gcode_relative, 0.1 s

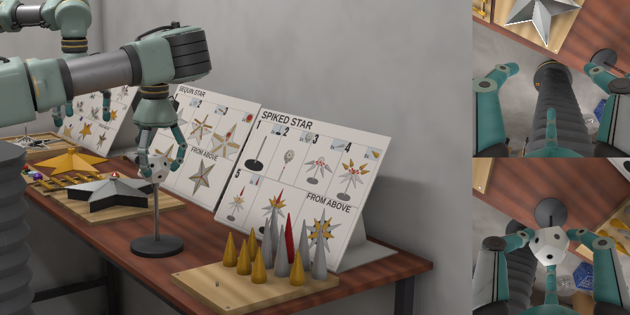R 520 -89 174, 0 0 -100, -9 -100 0, 59, tips 0 -39 147, 31 18 147, -33 20 147. L 488 160 252, 0 0 -100, 71 -70 0, 113, tips 0 65 146, 56 -32 147, -56 -32 147. Base. Camera -465 -1342 595, 68 69 -25, 72 -70 0

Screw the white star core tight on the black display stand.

T1 G91 G1 X-0.4 Y-0.4 Z0.0 A0.3 B0.0 C-11.6 S44.4
T2 G91 G1 X0.0 Y0.0 Z0.0 A0.0 B0.0 C0.0 S113.7
